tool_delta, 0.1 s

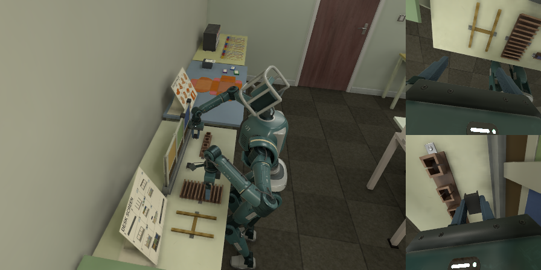R 9 1247 1717, -1 100 0, -99 0 15, 28. L 81 990 953, 0 100 0, 16 0 99, 110. Base. Camera 1342, 3 58 81, 100 -5 0

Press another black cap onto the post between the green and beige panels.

R500500449500500500472
